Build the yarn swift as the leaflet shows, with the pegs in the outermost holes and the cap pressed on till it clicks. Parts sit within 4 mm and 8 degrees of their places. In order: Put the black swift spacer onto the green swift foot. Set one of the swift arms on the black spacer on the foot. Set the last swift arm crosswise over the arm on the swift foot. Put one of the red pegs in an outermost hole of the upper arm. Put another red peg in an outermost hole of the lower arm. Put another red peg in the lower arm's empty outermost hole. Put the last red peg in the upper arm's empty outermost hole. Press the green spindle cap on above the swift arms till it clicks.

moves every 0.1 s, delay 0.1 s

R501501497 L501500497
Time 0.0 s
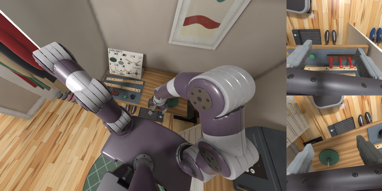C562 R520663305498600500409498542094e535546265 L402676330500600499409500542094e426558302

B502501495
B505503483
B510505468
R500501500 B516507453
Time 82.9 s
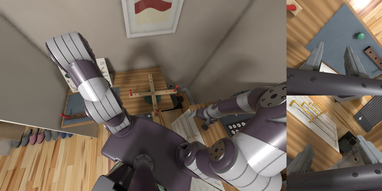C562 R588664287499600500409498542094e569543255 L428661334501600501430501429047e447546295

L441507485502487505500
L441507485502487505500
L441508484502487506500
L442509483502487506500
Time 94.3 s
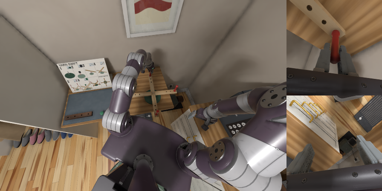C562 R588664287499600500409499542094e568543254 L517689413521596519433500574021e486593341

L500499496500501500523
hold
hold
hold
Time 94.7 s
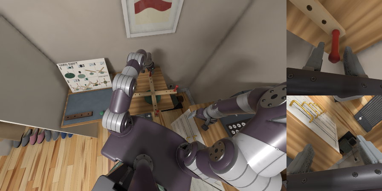C562 R588664287499600500409499542094e568543254 L518689413521596519433500575044e486593341

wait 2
L499492496
L498483495
L495474493500499500500
L489470489500497500504
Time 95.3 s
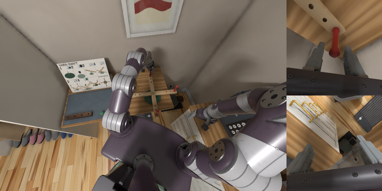C562 R588664286499600500409499542094e568543254 L517685412521596519433500574044e486591340

L477474480499493501500
L465483471497490503505
L457491467495488504500
L454497465495486504505
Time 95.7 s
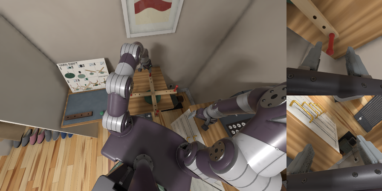C562 R588664287499600500409499542094e568543254 L506675404516597519425499566053e482577335

L453501464494485503500
L453503464494485503500
L452504463494485504500
L454505463494484503500
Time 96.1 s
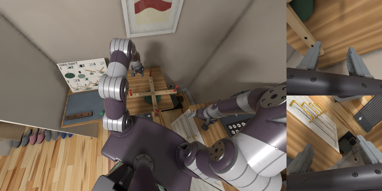C562 R588664287499600500409499542094e568543254 L489675392509598515414500551058e474567328

L454506462493483503500
L453507462492483503503
L454508462492483502500
L454509462492483502500
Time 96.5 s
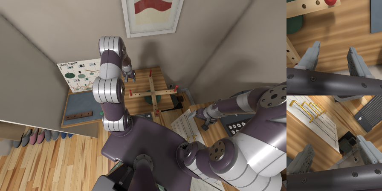C562 R588664287499600500409499542094e568543254 L468678375502600506403500526061e466563324

L454509462492483502500
L454510461492483501500
L456510462493483501500
L456510461492484500500
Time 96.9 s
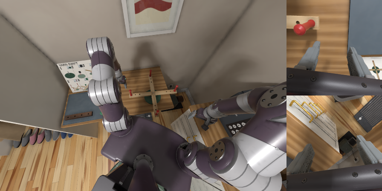C562 R588664287499600500409499542094e568543254 L449681360500600496400500501061e455563322

L456511461492484500500
L456513461492484500500
L457514461492485499500
L458515461493485499500
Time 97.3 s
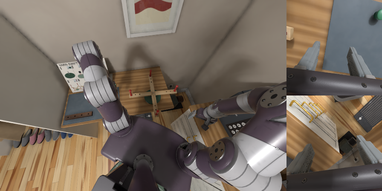C562 R588664287499600500409499542094e569543255 L431686344504599486402500478061e442565319

L459517461494486499500
L460518461494488499500
L461521462495491499500
L463524463497495500500
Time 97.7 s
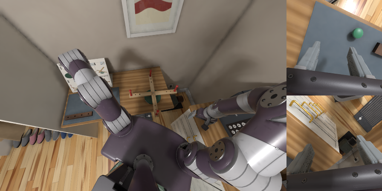C562 R588664287499600500409499542094e569543255 L415693329510597479408501460061e427571315

L470527468498498501500
L478528473
Re508507514 L488524482e491522510
L496519490
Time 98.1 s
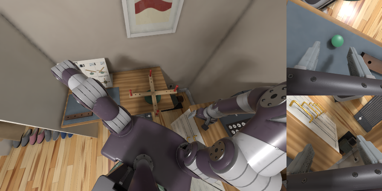C562 R588664287499600500409499542094e569543255 L404703317511597477410500457061e415581311

L500511495
hold
hold
hold
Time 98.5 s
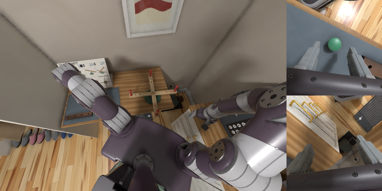C562 R588664287499600500409499542094e569544255 L404707316510597477410499457061e412585311

hold
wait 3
L500506497500500500492
L500513495500500499487
L501518494
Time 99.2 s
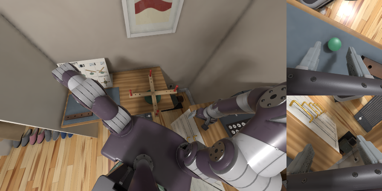C562 R588664287499600500409499542094e569544255 L404708316510597477410499457053e412586311

L501521494
L502518494
L501513496
L500506497
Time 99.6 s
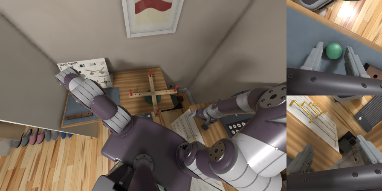C562 R588664287499600500409499542094e569544255 L404716313511596476410500457048e410593311

L500502498
hold
L500500499501500500460
L500500499500500500460
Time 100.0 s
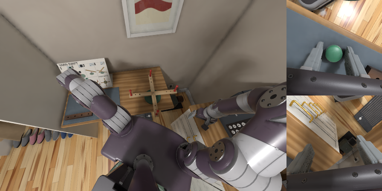C562 R588664287499600500409499542094e569544255 L404717313511597477410500457048e410594311

L500501498500500500460
L500501499500500500490
L500500499500500500490
L500500499500500500490
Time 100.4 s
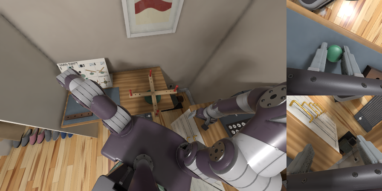C562 R588664287499600500409499542094e569544255 L404717313511597477410500457032e410594311

hold
L500501498
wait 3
L500493499
L502484499
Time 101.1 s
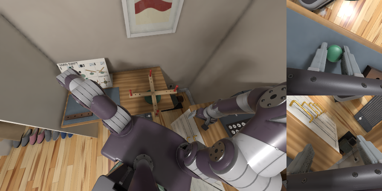C562 R588664287499600500409499542094e569544255 L405717313511597477410500457032e410594311

L510476502
L521472505499500499500
L533473509498500498500
L543477513497500498500
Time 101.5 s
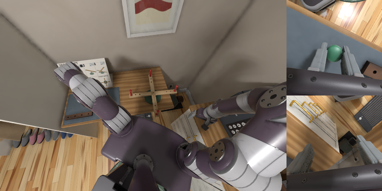C562 R588664287499600500409499542094e569544255 L411706315511596476410499457032e415585312

L548481515497499498500
L550483515496499497500
L550485514496500496500
L551485514496500496500
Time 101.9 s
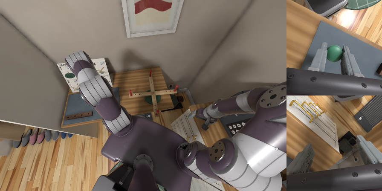C562 R588664287499600500409499542094e568544254 L430698322512595470410499457032e428576319

L551486515497499496500
L551486515498499497500
L551486516498499497500
L551487516
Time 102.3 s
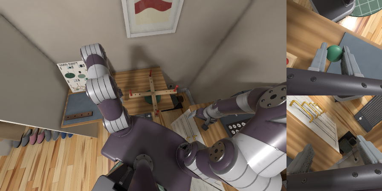C562 R588664287499600500409499542094e568544254 L452692329515593466410499457032e444571325

L550488517500500498500
L551488518
L551489518502500499500
L551490518504499500500
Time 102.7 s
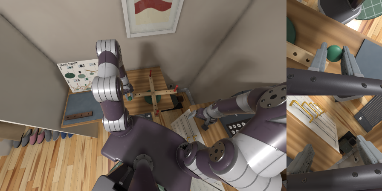C562 R588664287499600500409499542094e568544254 L473687337515593465409499458032e461567327

L551492520505499500500
L552494520504500500500
L551497520504500500500
L551499520505499500500
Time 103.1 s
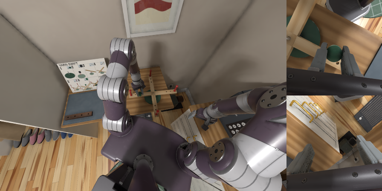C562 R588664287499600500409499542094e568544254 L494684346513595470409499458032e475566326

L549504520504499500500
L548509520503500500500
L541515517503500500500
L532520514
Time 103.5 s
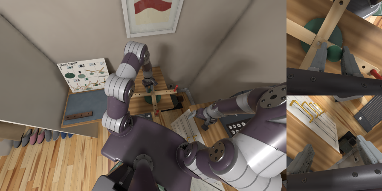C562 R588664287499600500409499542094e568544254 L512685354511596474410499457032e488570327

L518520507
L508516502
L501509499
hold
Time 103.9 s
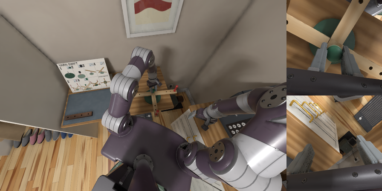C562 R588664287499600500409499542094e568543254 L521693358511596476410500457032e494579330

L499501498
hold
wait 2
L500501498
L500502498
